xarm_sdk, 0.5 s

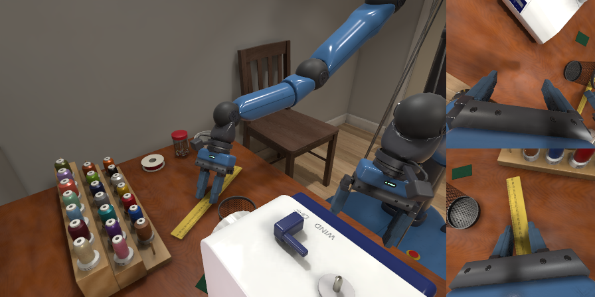R 826 -169 772, 52 25 -82, 43 -90 0, 33. L 674 156 846, 34 -4 -94, 52 -83 23, 94. Camera 1064 313 1251, -45 -72 -53, -83 55 -6
right.set_servo_cartesian([826.2, -169.3, 771.7, -179.7, -35.0, 25.3])
right.set_gripper_position(297)
left.set_servo_cartesian([673.5, 155.8, 846.1, 166.5, -15.2, 35.6])
left.set_gripper_position(850)

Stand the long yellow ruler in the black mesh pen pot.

right.set_servo_cartesian([833.6, -149.6, 854.4, -179.6, -42.5, 25.6])
right.set_gripper_position(0)
left.set_servo_cartesian([673.4, 155.9, 846.1, 166.5, -15.2, 35.6])
